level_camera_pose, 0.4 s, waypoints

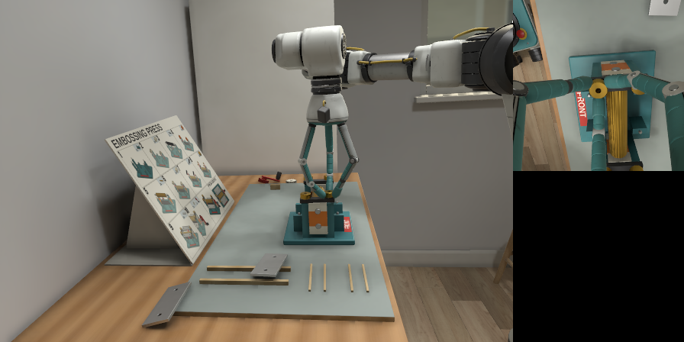R 135 258 878, 0 100 0, -73 0 68, 16, tips 0 -14 198, 13 6 199, -12 8 198. Base. Camera 379, -1 23 97, 100 6 0
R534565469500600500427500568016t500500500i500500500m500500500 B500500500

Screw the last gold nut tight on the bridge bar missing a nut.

R534565469500600500533500594001t500511496i483493493m515489493
